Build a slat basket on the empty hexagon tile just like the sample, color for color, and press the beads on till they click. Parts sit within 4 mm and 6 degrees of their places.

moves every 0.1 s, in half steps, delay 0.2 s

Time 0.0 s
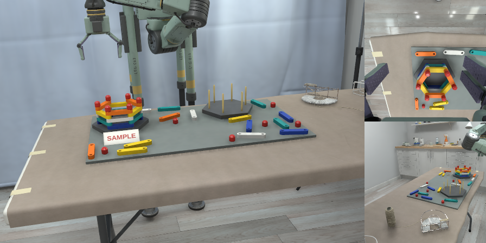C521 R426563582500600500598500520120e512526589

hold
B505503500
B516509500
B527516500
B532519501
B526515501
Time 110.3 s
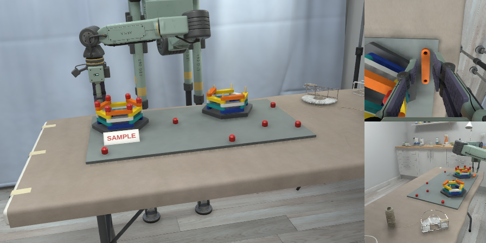C521 R422604570500600500479500598027e513537571

R500502500
hold
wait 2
R500508500
R500518500
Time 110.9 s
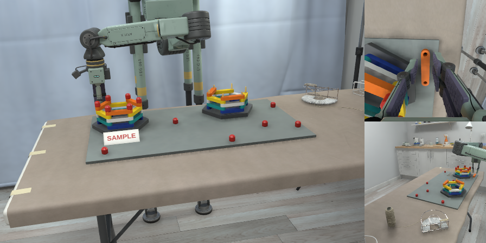C521 R422605570500600500479500598027e513537570

R500526500
R500528500500498500473
R500522500
R500512500500500500500
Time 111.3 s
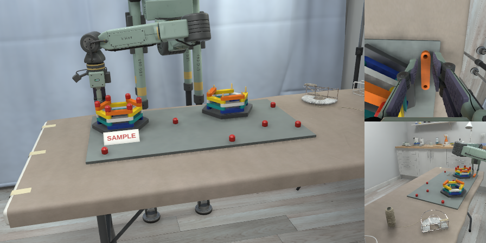C521 R423609570500600500478500598027e512539570

hold
hold
hold
hold
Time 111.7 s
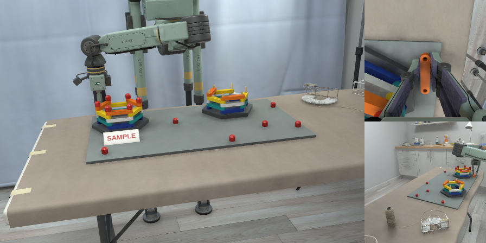C521 R422611570500600500478500598018e512540570

R500482500
R500458500
R500426500
R500406500
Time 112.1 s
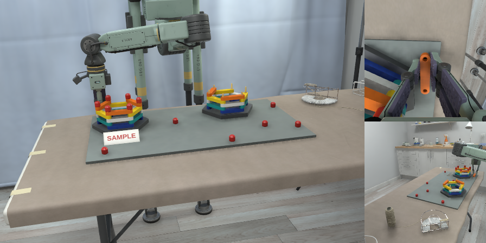C521 R423607570500600500478500598017e513538570

R504406502
R511416501500502500500
R536444505500510500500
R563472509501516498500
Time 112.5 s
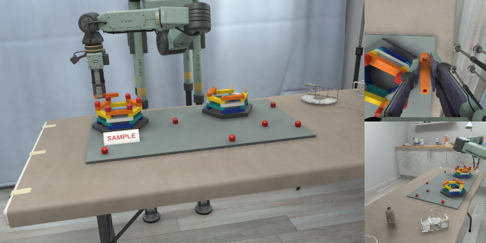C521 R424587570500600499479500598017e514529574

R587490515501520498500
R602498518501524498500e595528539
R608500519503526499500e600540546
R610502518503528499500
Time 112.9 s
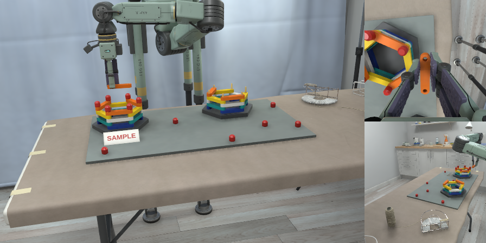C521 R441583573500600499493501600017e531531580

R609502517501528498500
R610502518501528498500e593524581
R612502519501528498500e589502602
R610502520501526498500e579490615
